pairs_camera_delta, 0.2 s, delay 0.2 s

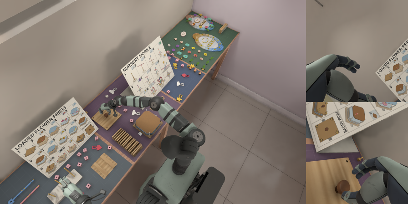R -349 81 1514, -12 55 83, -98 -18 -2, 39, tips 12 14 104, 20 65 105, 5 65 106, -8 34 56. L -389 380 950, -60 1 80, 54 74 40, 63, tips 12 -1 105, 20 -77 105, 5 -77 106, -8 -34 55. Base. Camera 1407, 4 -53 -84

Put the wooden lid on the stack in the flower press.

R: position x=-2 y=-1 z=+3 rotation rx=+1.3 ry=-0.7 rz=-1.3 grip=+1 thumb thumb_x=+0 thumb_y=+0 thumb_z=+0 index index_x=+0 index_y=+0 index_z=+0 middle middle_x=+0 middle_y=+0 middle_z=+0 ring ring_x=+0 ring_y=+0 ring_z=+0 | L: position x=+0 y=+0 z=+0 grip=+1 thumb thumb_x=+0 thumb_y=+0 thumb_z=+0 index index_x=+0 index_y=+0 index_z=+0 middle middle_x=+0 middle_y=+0 middle_z=+0 ring ring_x=+0 ring_y=+0 ring_z=+0 | base forward=+0 left=+0 turn_left=+0.0
